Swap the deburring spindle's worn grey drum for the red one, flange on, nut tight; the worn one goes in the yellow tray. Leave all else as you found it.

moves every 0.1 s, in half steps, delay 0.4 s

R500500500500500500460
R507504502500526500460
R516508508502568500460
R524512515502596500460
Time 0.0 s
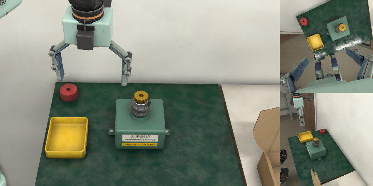C544 R476650416500600499600500492138e448555337

R529516520500602500460
R534520523500600500462
R539522524502602500500
R543522525502604500500
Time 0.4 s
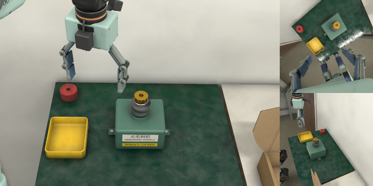C544 R479651417500600500591500459109e448555338

R541522525500602502500
R541522525502602501500
R541522523502602500500
R541520523500602500500
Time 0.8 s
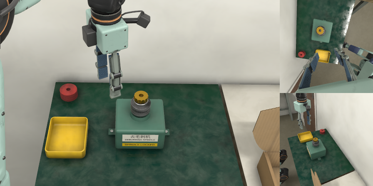C544 R486655422500600500537500407064e451557345

R541522525500602500500
R539520524501602498500
R534518521501602498500
R529514516502602500500
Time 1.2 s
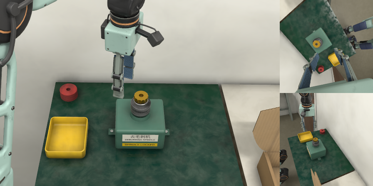C544 R495660427499600500461500408064e453560355

R524512513502602500500
R514510509502574500500
R505510505500532500500
hold
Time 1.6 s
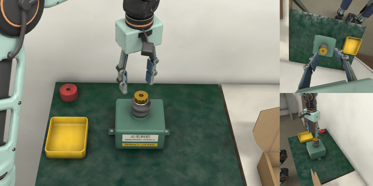C544 R504664432500600500408500462064e455565364

R500502500
hold
hold
R498528500500500500490
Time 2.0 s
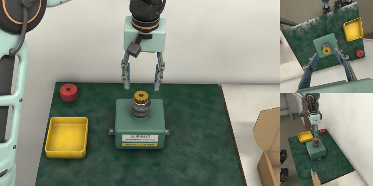C544 R506666434500600500400500505064e454568369

R499552502
R500552502
R500536502
R500518500
R500504500
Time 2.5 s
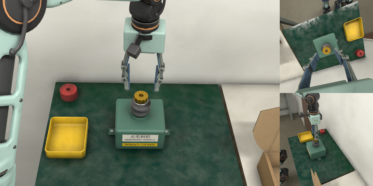C544 R506668434500600500400500504063e454568370

hold
R500500500500500500466
hold
hold
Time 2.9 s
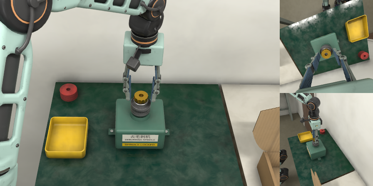C544 R506677434500600500400500504054e455570373

hold
hold
hold
hold
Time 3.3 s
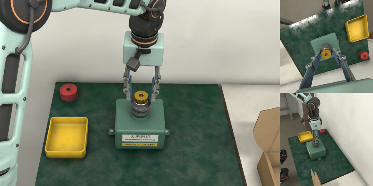C544 R506677434500600500400500504047e455570373

hold
R498500500500458500500
R498500500500414500500
R498500500500398500500
